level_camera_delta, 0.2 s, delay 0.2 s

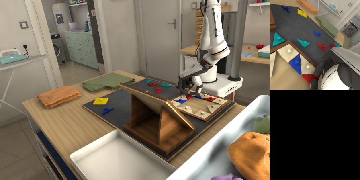R 252 486 964, 1 100 -1, -78 1 63, 2, tips 24 49 154, 26 81 157, 9 63 94, -14 59 84, -31 58 76. Base. Camera 510, -4 40 92, 99 10 0

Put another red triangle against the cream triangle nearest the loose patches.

R500500500500500500510t500494500i499508500m500500502r500499502l500499502 B500500500
